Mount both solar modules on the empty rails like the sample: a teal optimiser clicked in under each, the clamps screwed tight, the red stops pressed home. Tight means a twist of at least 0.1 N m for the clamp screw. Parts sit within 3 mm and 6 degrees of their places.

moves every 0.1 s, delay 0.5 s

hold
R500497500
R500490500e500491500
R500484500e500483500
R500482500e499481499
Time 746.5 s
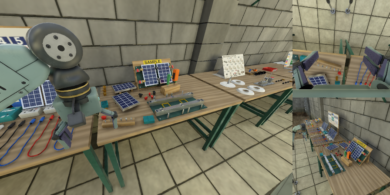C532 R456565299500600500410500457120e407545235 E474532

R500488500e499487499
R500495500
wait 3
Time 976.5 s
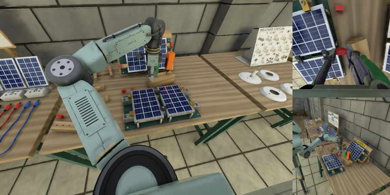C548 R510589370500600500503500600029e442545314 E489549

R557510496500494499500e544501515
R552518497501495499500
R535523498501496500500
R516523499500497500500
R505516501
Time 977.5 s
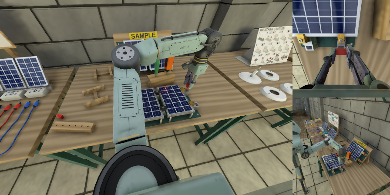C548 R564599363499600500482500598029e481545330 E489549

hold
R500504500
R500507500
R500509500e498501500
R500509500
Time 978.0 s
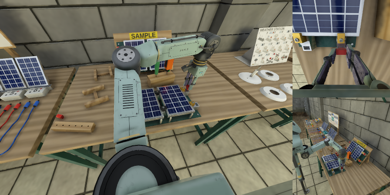C548 R565601363500600500481500598029e481546331 E489549

R500510500
R500511500
R500511500
R500515500
R499517500500500500500
R499519500
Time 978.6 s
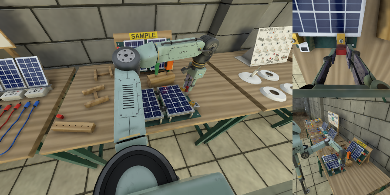C548 R565604363500600500481500598029e480547331 E489549

R499518500
R499517500
R499512500
R499506500
R499502500e501497499
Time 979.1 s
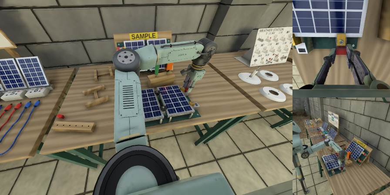C548 R565606363500600501481499598029e480549332 E489549

R499498500
hold
hold
R499498500500500500515
R499499500
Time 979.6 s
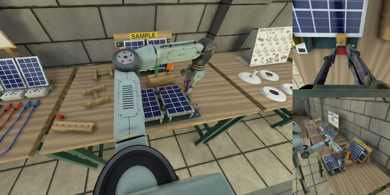C548 R565606363500600501481499598029e480549332 E489549

hold
hold
R501501500
hold
hold
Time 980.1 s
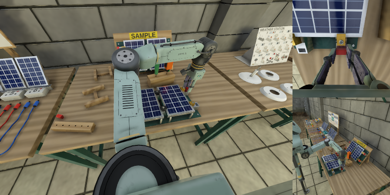C548 R565606363501600500481500598030e480548331 E489549

hold
R499485500500501500500
R495471500
R479466501500502501500e486483491
R461471503500502501500e471486488
R447481505500503500500e458492485
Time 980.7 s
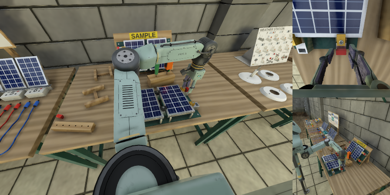C548 R565606363500600500481500598044e480548331 E489549

R441491506499504500500e453498483
R439497505499504500500e453501481
R437499505500504500500e453504479
R437500505500504500500e457506478
R438501505499504501500e461507477
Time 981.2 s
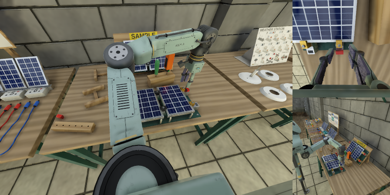C548 R556593364500600501484499599044e473542328 E489549

R438501505499504501500e465507477
R437500506500504501500e466507475
R439501505500503500500e469508475
R438504505500503501500e472508475
R441513505500503501500e474513477
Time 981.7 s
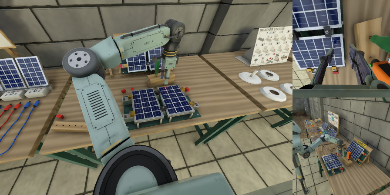C548 R523590367501600501491499600044e448543317 E489549

R447521505500503501500e478516481
R465527503500503500500e484517487
R483527501e491514494
R495517500500501501500
hold
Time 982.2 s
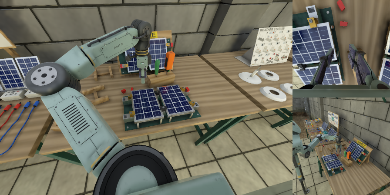C548 R490591370501600500498500600044e430548304 E489549

R500500500
hold
hold
hold
R500514501500501500500
